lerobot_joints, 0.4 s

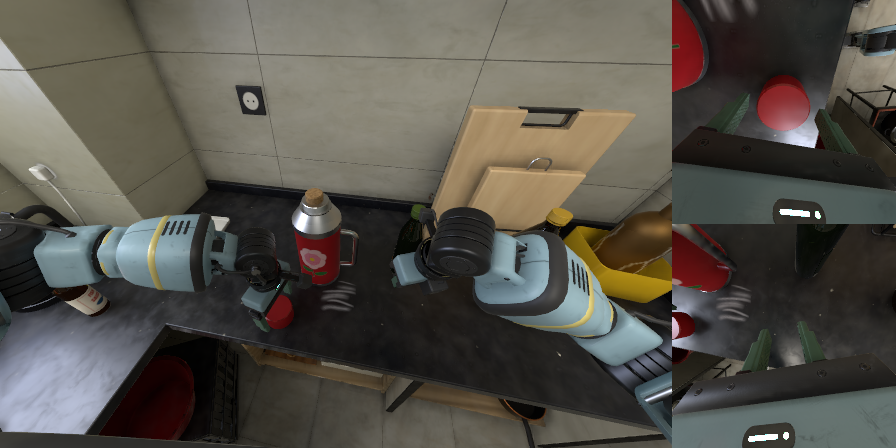R joints 78 35 -55 124 52 -104 -126, 466 -136 156, 33 9 -94, 26 -96 0, 38. L joints 107 38 -105 109 -102 74 -35, 446 161 46, -1 0 -100, -95 32 0, 92. Torso joints 420. Base. Head 3 43. Camera 190 4 573, 73 3 -68, 5 -100 0
{"right_j1.pos": 77.9, "right_j2.pos": 34.6, "right_j3.pos": -55.0, "right_j4.pos": 124.0, "right_j5.pos": 51.8, "right_j6.pos": -104.3, "right_j7.pos": -126.0, "right_grip.pos": 35, "left_j1.pos": 107.4, "left_j2.pos": 38.1, "left_j3.pos": -104.7, "left_j4.pos": 109.1, "left_j5.pos": -102.4, "left_j6.pos": 73.7, "left_j7.pos": -35.0, "left_grip.pos": 84, "t1.pos": 419.8, "forward.pos": 0.0, "left.pos": 0.0, "turn_left.pos": 0.0, "pan.pos": 2.6, "tilt.pos": 43.1}

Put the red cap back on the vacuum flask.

{"right_j1.pos": 78.0, "right_j2.pos": 34.6, "right_j3.pos": -55.0, "right_j4.pos": 124.0, "right_j5.pos": 51.8, "right_j6.pos": -104.4, "right_j7.pos": -126.0, "right_grip.pos": 35, "left_j1.pos": 105.4, "left_j2.pos": 36.9, "left_j3.pos": -106.9, "left_j4.pos": 106.8, "left_j5.pos": -104.6, "left_j6.pos": 70.8, "left_j7.pos": -34.9, "left_grip.pos": 84, "t1.pos": 419.7, "forward.pos": 0.0, "left.pos": 0.0, "turn_left.pos": 0.0, "pan.pos": 2.5, "tilt.pos": 43.0}
